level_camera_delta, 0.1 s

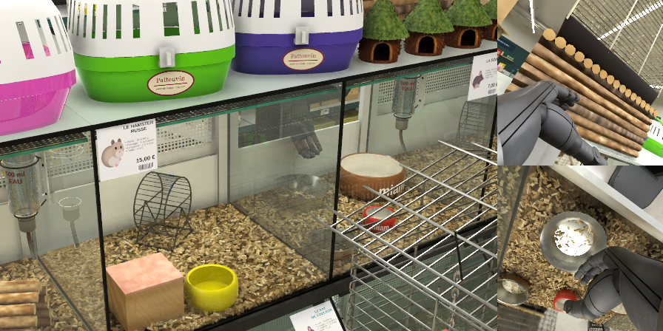R 158 648 1605, 38 32 -86, 3 93 36, 32, tips 12 17 105, 18 62 105, 3 62 105, -10 62 102, -23 64 92. L 303 314 1940, -63 6 -77, -69 42 60, 81, tips 13 10 103, 18 -89 104, 3 -90 105, -11 -90 102, -24 -88 86. Camera 797, 0 40 92, 100 -1 0

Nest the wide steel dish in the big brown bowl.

R518519501516514494500t500500500i500500500m500500500r500500500l500500500 L500500500500500500500
